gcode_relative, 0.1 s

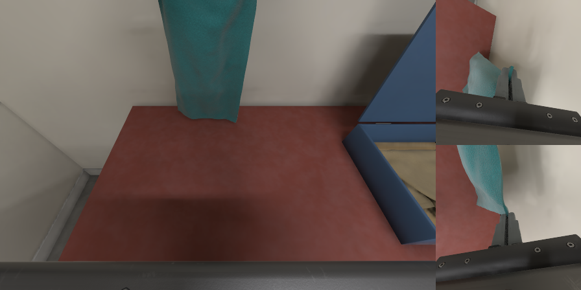R 663 -98 517, 53 20 -83, 84 -1 54, 2. L 663 155 500, 51 33 -80, 84 0 54, 3. Base. Head 0 52. Camera 125 0 578, 62 0 -79, 0 -100 0

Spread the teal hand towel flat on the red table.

T1 G91 G1 X-0.3 Y0.1 Z-10.1 A0.0 B0.0 C0.0 S2.6
T2 G91 G1 X-0.3 Y-0.5 Z-9.7 A0.4 B-0.2 C0.4 S0.3
